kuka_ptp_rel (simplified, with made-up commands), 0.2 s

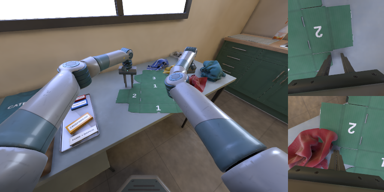R joints 82 -16 69 51 106 98 148, 791 -313 23, -2 -4 -100, 0 100 -4, 0. L joints 90 11 -94 48 -89 89 -143, 791 125 16, -1 4 -100, 0 100 4, 40. Torso joints 578. Base. Head 0 43. Camera 142 -1 508, 73 0 -69, 0 -100 0

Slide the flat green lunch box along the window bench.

R: PTP_REL {A1 -0.13, A2 0.31, A3 0.24, A4 -0.93, A5 0.03, A6 -0.45, A7 0.54}
R: GRIP(5.1)
L: PTP_REL {A1 -0.26, A2 -0.44, A3 -0.09, A4 -0.98, A5 -0.07, A6 -0.08, A7 -0.59}
L: GRIP(32.0)
